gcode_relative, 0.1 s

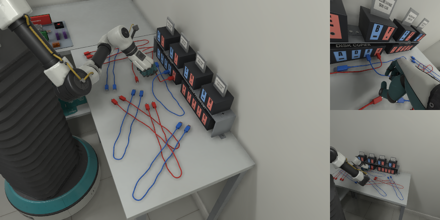R 334 -506 56, 16 0 -99, -7 -100 -1, 8, tips 17 30 107, 18 64 108, 7 44 74, -10 40 66, -21 39 59. Base. Camera -501 -871 825, 64 20 -75, 36 -93 6

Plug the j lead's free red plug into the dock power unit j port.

G91 G1 X-5.4 Y4.3 Z-0.4 A-0.5 B1.4 C6.7 S8.7
